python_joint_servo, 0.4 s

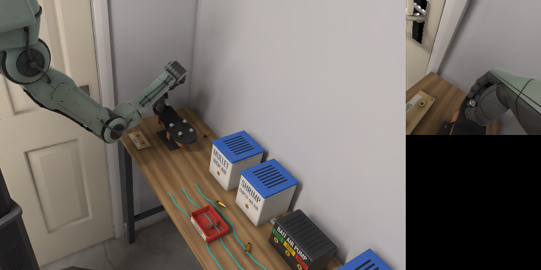R joints 2 30 80 33 -92 -60, 687 102 120, 1 -1 -100, 43 90 0, 23, tips 20 35 149, 31 77 150, 8 77 150, -13 48 79. Torso joints 749. Base. Camera -297 -788 1014, 66 43 -62, 60 -79 9
arm.servo_j([0.028, 0.522, 1.393, 0.578, -1.604, -1.045])
arm.gripper.move(0.023)
arm.move_thumb(0.020, 0.035, 0.149)
arm.move_index(0.031, 0.077, 0.150)
arm.move_middle(0.008, 0.077, 0.150)
arm.move_ring(-0.013, 0.048, 0.079)
torso.move(0.749)
base.move(0.000, 0.000, 0.000)

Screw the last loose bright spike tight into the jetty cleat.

arm.servo_j([0.026, 0.740, 0.999, 0.659, -1.810, -1.605])
arm.move_index(0.031, 0.078, 0.149)
arm.move_ring(-0.013, 0.048, 0.080)
